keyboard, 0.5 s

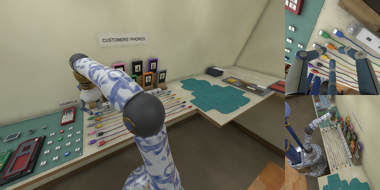R -244 361 366, -3 100 -1, 89 4 45, 34, tips 0 -25 147, 22 12 147, -22 13 147. Base. Head -26 35. Camera 420, 0 57 82, 100 0 0

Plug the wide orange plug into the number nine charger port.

> f3
